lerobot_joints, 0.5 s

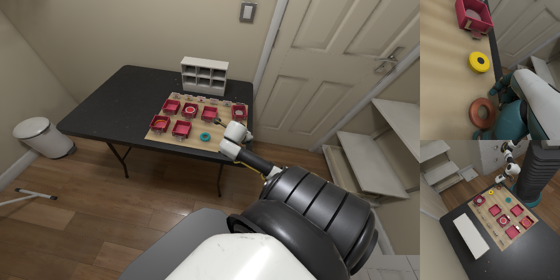R joints -14 42 118 3 -98 95, 322 -475 774, 0 1 -100, 16 -99 -1, 44, tips 15 6 124, 15 87 125, 6 43 75, -10 40 66, -21 40 59. Torso joints 295. Base. Head -40 49. Camera 85 -55 1387, 45 -42 -79, -64 -77 5
{"j1.pos": -13.7, "j2.pos": 42.0, "j3.pos": 118.0, "j4.pos": 3.1, "j5.pos": -98.1, "j6.pos": 95.1, "grip.pos": 46, "thumb_x.pos": 14.7, "thumb_y.pos": 6.4, "thumb_z.pos": 124.4, "index_x.pos": 15.3, "index_y.pos": 87.0, "index_z.pos": 125.5, "middle_x.pos": 6.4, "middle_y.pos": 43.2, "middle_z.pos": 74.5, "ring_x.pos": -9.7, "ring_y.pos": 40.0, "ring_z.pos": 65.8, "little_x.pos": -21.4, "little_y.pos": 39.5, "little_z.pos": 59.5, "t1.pos": 295.1, "forward.pos": 0.0, "left.pos": 0.0, "turn_left.pos": 0.0, "pan.pos": -40.0, "tilt.pos": 48.9}

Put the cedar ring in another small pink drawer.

{"j1.pos": -13.5, "j2.pos": 39.7, "j3.pos": 116.2, "j4.pos": 0.7, "j5.pos": -96.4, "j6.pos": 93.8, "grip.pos": 45, "thumb_x.pos": 15.1, "thumb_y.pos": 8.8, "thumb_z.pos": 124.4, "index_x.pos": 15.3, "index_y.pos": 83.9, "index_z.pos": 125.5, "middle_x.pos": 6.4, "middle_y.pos": 43.2, "middle_z.pos": 73.8, "ring_x.pos": -9.7, "ring_y.pos": 40.3, "ring_z.pos": 65.4, "little_x.pos": -21.2, "little_y.pos": 39.5, "little_z.pos": 59.5, "t1.pos": 295.2, "forward.pos": 0.1, "left.pos": 0.1, "turn_left.pos": 0.0, "pan.pos": -40.0, "tilt.pos": 49.0}
